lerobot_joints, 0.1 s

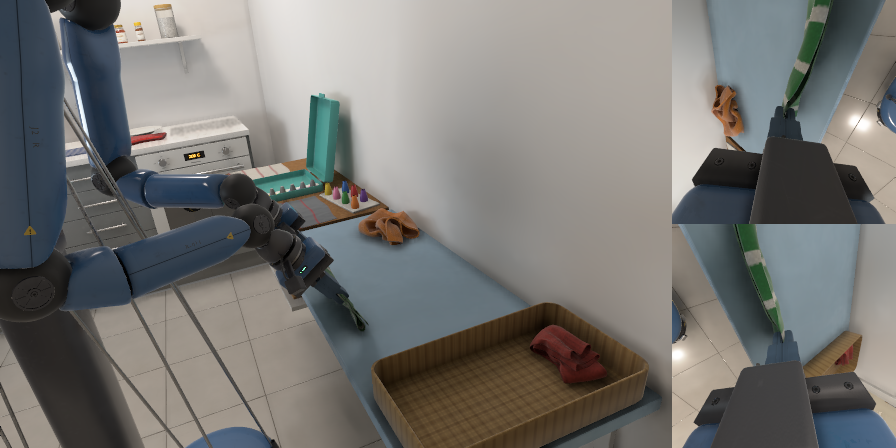R joints -23 -24 112 -19 -55 -59, 400 -141 80, 61 -2 -79, 79 -2 61, 3. L joints -38 -18 108 -25 -61 -47, 405 64 80, 61 -1 -80, -80 2 -61, 3. Torso joints 807. Base. Camera 199 -833 540, 27 88 -40, 94 -34 -11
{"right_j1.pos": -23.3, "right_j2.pos": -24.3, "right_j3.pos": 112.2, "right_j4.pos": -18.7, "right_j5.pos": -54.7, "right_j6.pos": -58.6, "right_grip.pos": 3, "left_j1.pos": -38.0, "left_j2.pos": -17.8, "left_j3.pos": 107.8, "left_j4.pos": -24.5, "left_j5.pos": -61.0, "left_j6.pos": -47.0, "left_grip.pos": 3, "t1.pos": 807.2, "forward.pos": 0.0, "left.pos": 0.0, "turn_left.pos": 0.0}

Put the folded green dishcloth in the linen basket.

{"right_j1.pos": -23.5, "right_j2.pos": -22.2, "right_j3.pos": 118.5, "right_j4.pos": -18.2, "right_j5.pos": -70.5, "right_j6.pos": -53.4, "right_grip.pos": 0, "left_j1.pos": -31.8, "left_j2.pos": -12.0, "left_j3.pos": 110.6, "left_j4.pos": -11.6, "left_j5.pos": -69.5, "left_j6.pos": -68.1, "left_grip.pos": 0, "t1.pos": 807.2, "forward.pos": 0.2, "left.pos": 0.0, "turn_left.pos": 0.0}
